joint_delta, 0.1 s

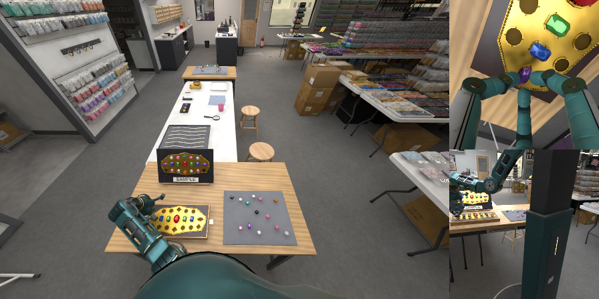R joints -34 25 77 -32 -78 -126, 507 223 62, 0 0 -100, -94 34 0, 17, tips 0 -16 152, 15 9 152, -15 9 152. Torso joints 791. Base. Head -19 45. Camera 107 -27 833, 67 -24 -71, -33 -94 0

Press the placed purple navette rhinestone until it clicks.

R501500495500504502492t500504500i497498500m504498500 B500500500
